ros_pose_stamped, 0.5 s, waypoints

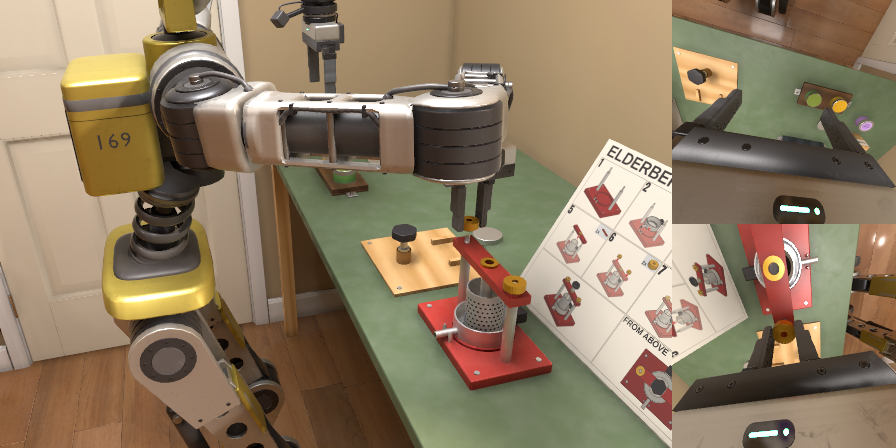R 427 -182 977, 0 -1 -100, -100 -3 0, 29. L 314 253 1095, 0 0 -100, 0 100 0, 110. Base. Camera 6 -936 1417, 24 85 -46, 96 -28 -3
right_pose: {position: {x: 0.4270, y: -0.1816, z: 0.9770}, orientation: {x: 0.719, y: -0.695, z: 0.002, w: 0.002}}
right_gripper: {position: 0.0286}
left_pose: {position: {x: 0.3145, y: 0.2535, z: 1.0946}, orientation: {x: -0.001, y: 1.000, z: 0.000, w: 0.000}}
left_gripper: {position: 0.1100}
base: {forward: 0.0000, left: 0.0000, turn_left: 0.000}

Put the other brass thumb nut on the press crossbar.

right_pose: {position: {x: 0.4263, y: -0.1821, z: 0.9671}, orientation: {x: 0.719, y: -0.695, z: -0.002, w: -0.002}}
right_gripper: {position: 0.0186}
left_pose: {position: {x: 0.3145, y: 0.2532, z: 1.0947}, orientation: {x: -0.001, y: 1.000, z: 0.000, w: 0.001}}
